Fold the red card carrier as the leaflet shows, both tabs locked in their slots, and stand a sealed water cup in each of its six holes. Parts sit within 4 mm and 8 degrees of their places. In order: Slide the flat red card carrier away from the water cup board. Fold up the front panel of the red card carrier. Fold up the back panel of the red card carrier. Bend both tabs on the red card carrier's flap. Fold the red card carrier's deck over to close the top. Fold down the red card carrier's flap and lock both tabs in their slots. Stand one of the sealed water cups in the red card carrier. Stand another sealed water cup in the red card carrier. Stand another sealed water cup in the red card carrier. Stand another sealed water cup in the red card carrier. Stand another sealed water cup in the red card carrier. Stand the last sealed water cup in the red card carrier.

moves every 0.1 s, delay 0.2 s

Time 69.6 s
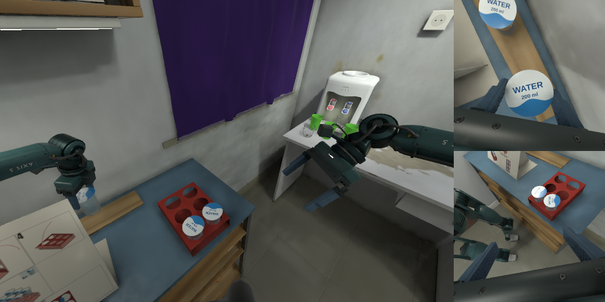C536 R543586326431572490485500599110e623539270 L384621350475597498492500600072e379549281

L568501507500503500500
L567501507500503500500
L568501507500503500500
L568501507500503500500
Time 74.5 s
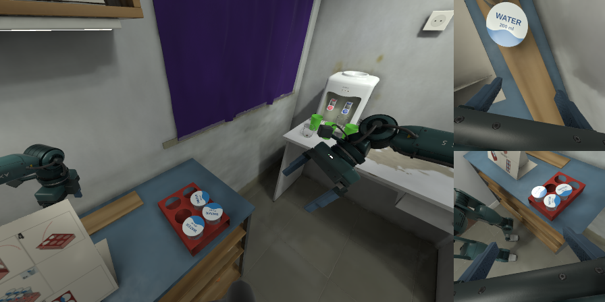C536 R543586326431572490485500599110e623539270 L362626338482598498486500599090e370549265

L470501471
L484501484
hold
L500500500
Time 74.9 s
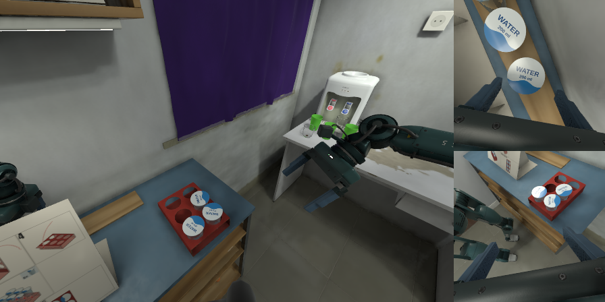C536 R543586326431572490485500599110e623539270 L346626324482598498486500599090e367547255

L500500500
L499502500
L498511501
L497521501500500501500
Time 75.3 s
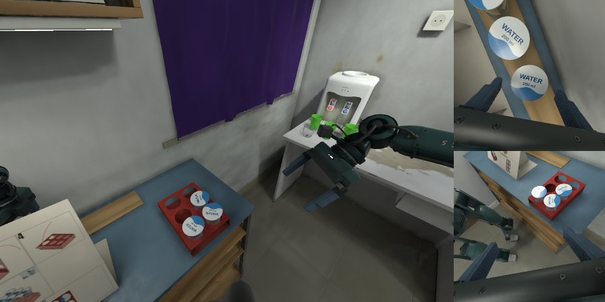C536 R543586326431572490485500599110e623539270 L345627324481598498486500599090e367547255

L497523500
L498519500
L499512500
L499507500
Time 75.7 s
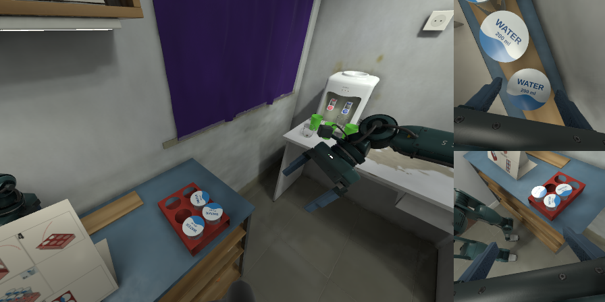C536 R543586326431572490485500599110e623539270 L345635324481598497486500599090e368549258

hold
hold
hold
L500500500500500500478
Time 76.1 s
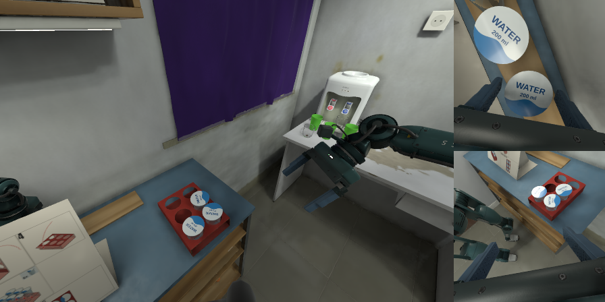C536 R543586326431572490485500599110e623539270 L344637324481598497486500599090e368550259

hold
hold
hold
hold
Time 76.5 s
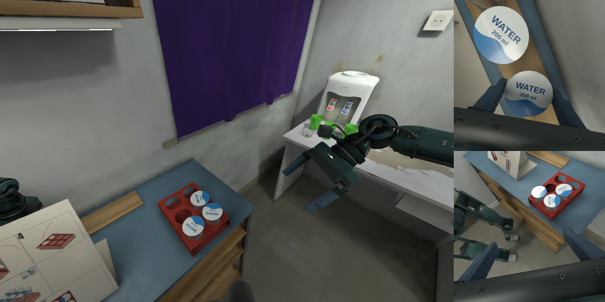C536 R543586326431572490485500599110e623539270 L344637324481598497486500599073e368550259

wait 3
L501482501
L505464504
L519461517
L536470531
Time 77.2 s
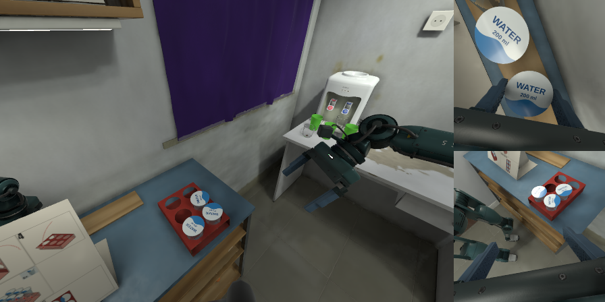C536 R543586326431572490485500599110e623539270 L345632324481598497486500599073e368548256

L549483543e510501534
L554492546
L557496544500501500500
L559498539500503500500
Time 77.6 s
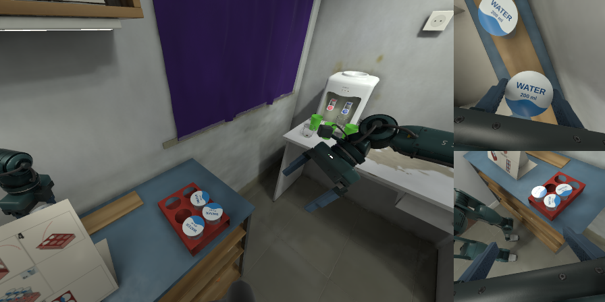C536 R543585326431572490485500599110e623539270 L364621340481598497486500599073e372547268

L563499529500503500500
L568500518501504500500
L571501506501504500500
L572502498500504499500
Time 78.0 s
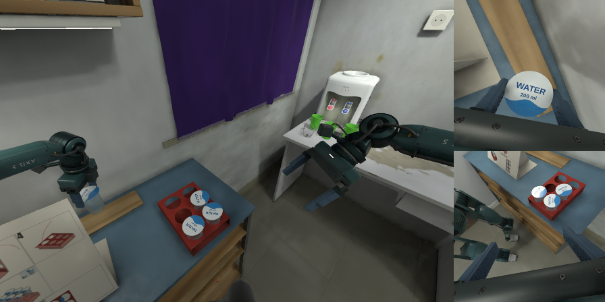C536 R543585326431572490485500599110e623539270 L387620352480598498490500599073e380550282

L571502493499504499500
L571502492500505499500e521502523
L571502492500505500500
L571502493500504500500
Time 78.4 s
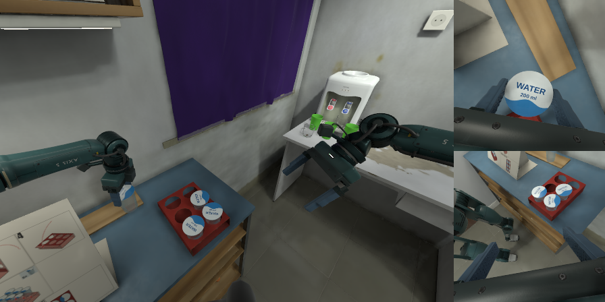C536 R543586326431572490485500599110e623539270 L420622350481598500497500600073e387552291

L567503493499504500500
L562502493500504499500
L550501494500503499500
L537500496500503500500
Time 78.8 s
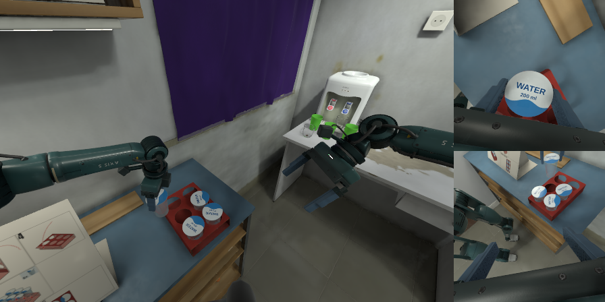C536 R543586326431572490485500599110e623539270 L449623347481598501503500600073e400555302

L520500499
L507500500
hold
hold
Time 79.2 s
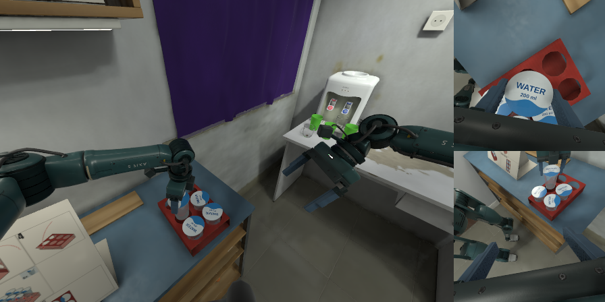C536 R543586326431572490485500599110e623539270 L459623346480598501505500600073e407556305

hold
hold
L499510500e500501500
L498520499e502506500
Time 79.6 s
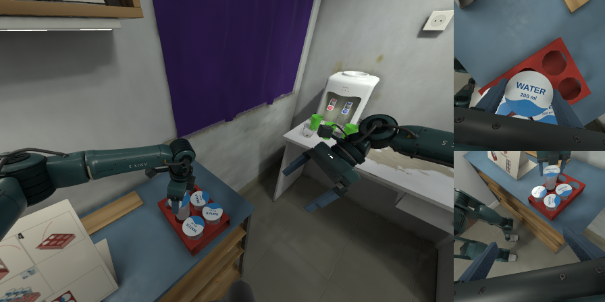C536 R543586326431572490485500599110e623539270 L459624346481598501505500600073e407556305

L498526499e502509499
L500526500
L500522500
L500515500
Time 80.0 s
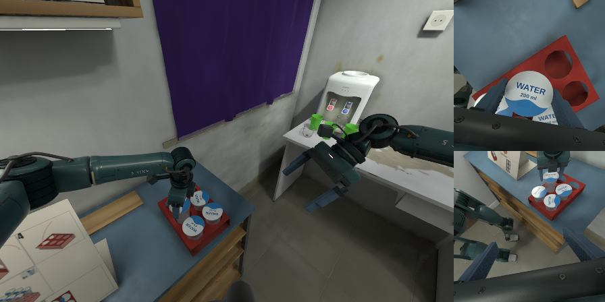C536 R543586326431572490485500599110e623539270 L459635346481598501505500600073e408559305

L500509500
L500505500500500500518
hold
L500501500
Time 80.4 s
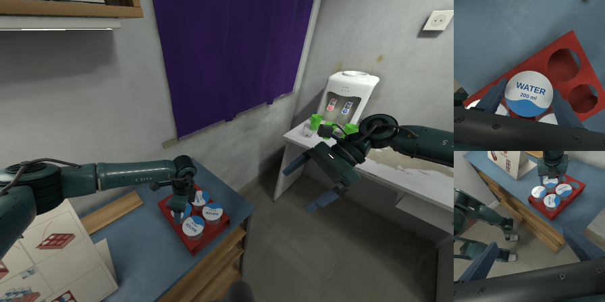C536 R543586326431572490485500599110e623539270 L459638346481598501505500600077e409562305

hold
hold
hold
L499478500
L493459501
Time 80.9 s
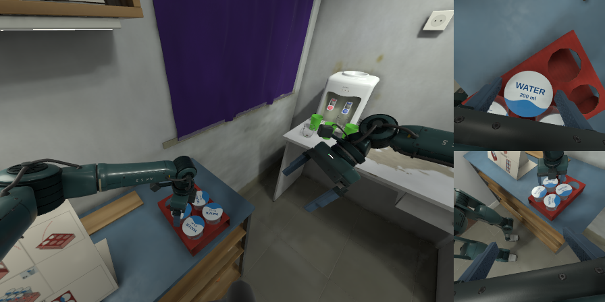C536 R543586326431572490485500599110e623539270 L459638346481598501505500600091e409562305

L469464504
L444484505
L430495506499499499500
L428497507500497499500
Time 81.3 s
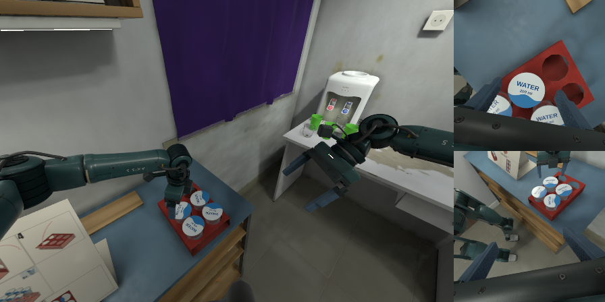C536 R543586326431572490485500599110e623539270 L446626347480598501506500600091e399555301

L428498507500496499500
L429499507500496499500
L429499508500495499500e479493477
L429498506500494499500e483494480
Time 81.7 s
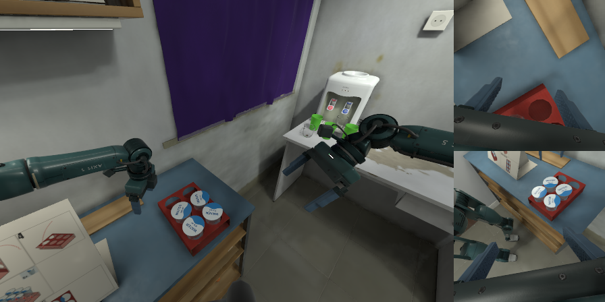C536 R543586326431572490485500599110e623539270 L420625350482598500501500600091e385553289

L429498501501494499500e484493481
L430499493501495499500e484497479
L433499481500495499500e482496473
L437500469500495499500
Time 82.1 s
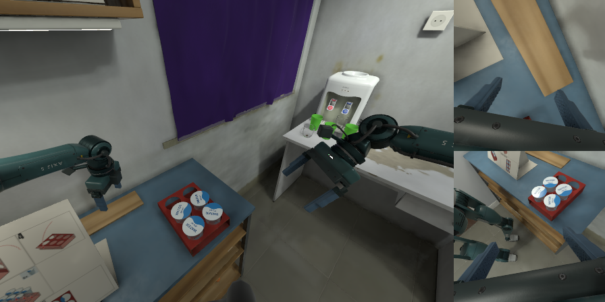C536 R543586326431572490485500599110e623539270 L390625352484599499493500600091e378551280

L441501460500496499500
L445501455501497499500
L447502452
L447501452
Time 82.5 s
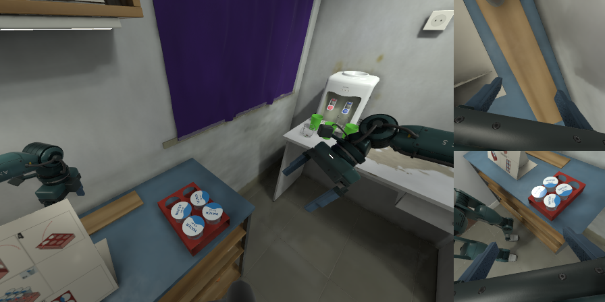C536 R543586326431572490485500599110e623539270 L360625336487599498487500599091e370548264

L448501454
L450501456
L458501462
L467501470
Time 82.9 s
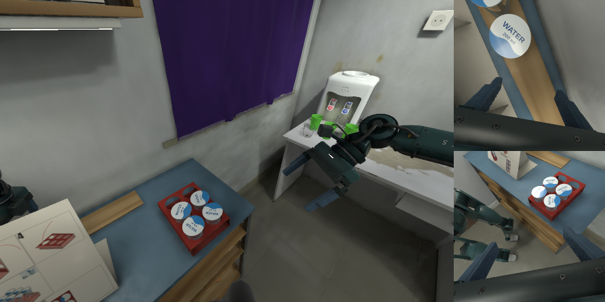C536 R543586326431572490485500599110e623539270 L338625316487599499487499599091e366545249

L482501484
L493500494
hold
L500500501
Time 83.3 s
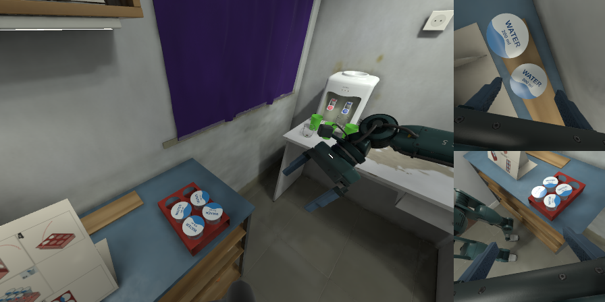C536 R543586326431572490485500599110e623539270 L329626308487599499487499599091e365544245

L500502501
L499511501
L498521500499500501500
L498524500
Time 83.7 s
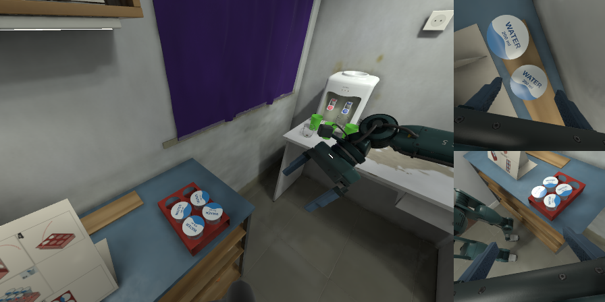C536 R543586326431572490485500599110e623539270 L329627308486599499486499599091e365544246

L498520500
L499512500
L500507500
hold
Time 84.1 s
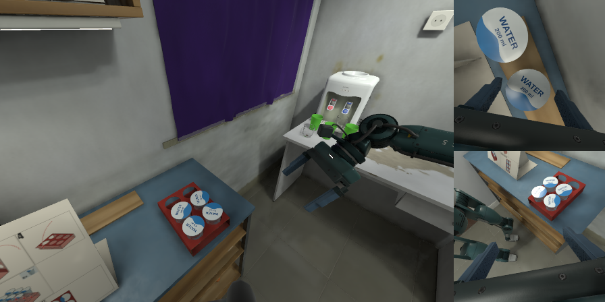C536 R543586326431572490485500599110e623539270 L328635308486599498486500599091e366546250

hold
hold
L500500499500500500478
hold
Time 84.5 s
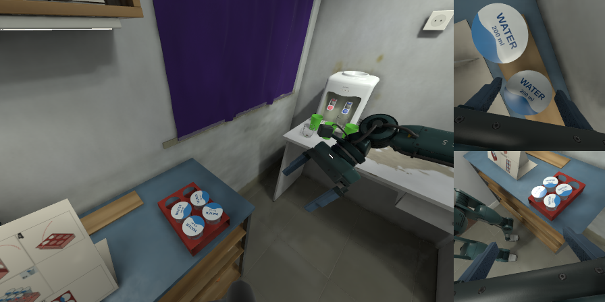C536 R543586326431572490485500599110e623539270 L328637309486599498487500599091e366547250

hold
hold
hold
hold
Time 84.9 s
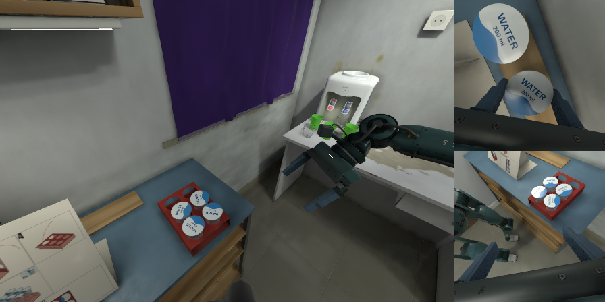C536 R543586326431572490485500599110e623539270 L328637308486599498487500599072e366547250

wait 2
L500482501
L504465504
L519461517
L535470531
L547484542
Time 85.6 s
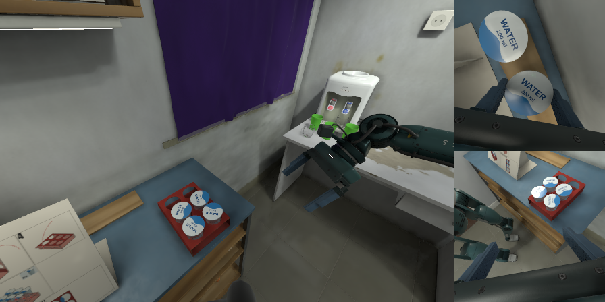C536 R543586326431572490485500599110e623539270 L330628309486599498486500599072e366544247

L551494546
L553498546e507505536
L553498546e511504539
L554497546501502500500e514506540
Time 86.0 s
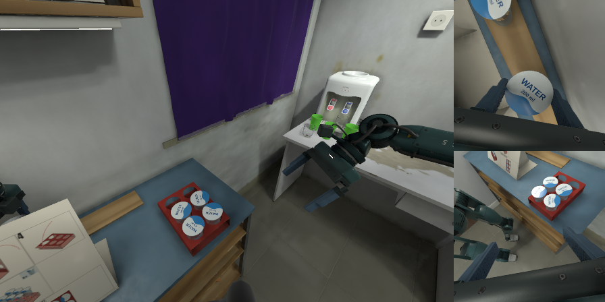C536 R543586326431572490485500599110e623539270 L349621327486599498486501599072e368547258

L556499542500503499500e517508541
L559500537500503499500e519507539
L561500533500503500500e520504535
L564501527500503500500
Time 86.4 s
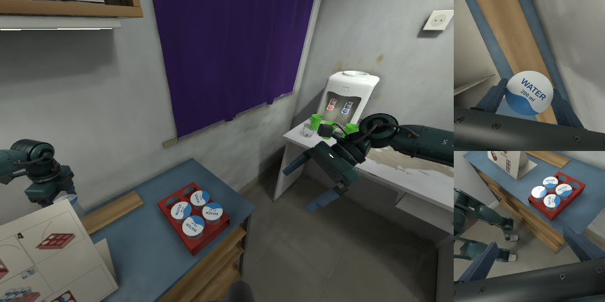C536 R543586326431572490485500599110e623539270 L373621345486599498489501599072e375550274

L566501524501504500500
L567502522501504500500
L567502521500504500500
L566501521500504500500
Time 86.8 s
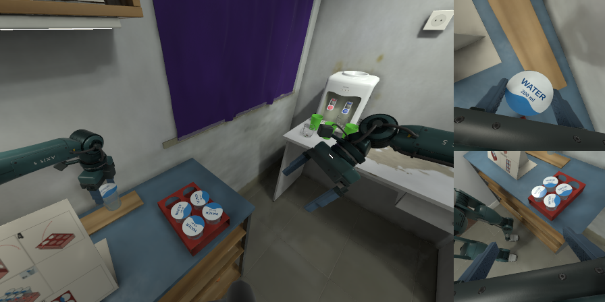C536 R543586326431572490485500599110e623539270 L404622357486599499495500600072e385551289

L566501521500504500500
L566501521500503500500
L566502521501503500500
L563501520501503500500
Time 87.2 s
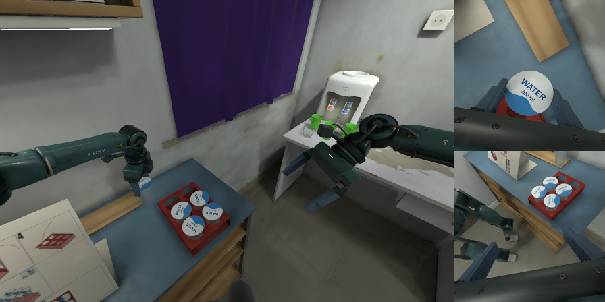C536 R543586326431572490485500599110e623539270 L428622365486599499499501600072e402554302

L558501518501503500500
L547500515500503499500
L534500511500503499500
L518500506
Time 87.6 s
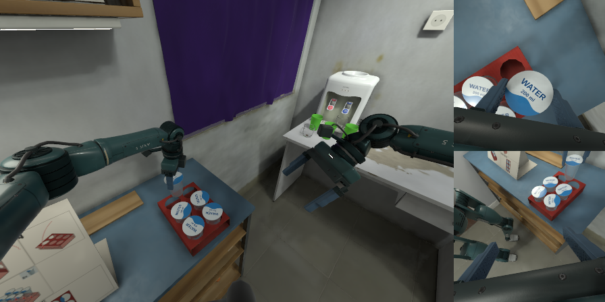C536 R543586326431572490485500599110e623539270 L456623373486599500504501600072e422556311

hold
hold
L499499500
hold
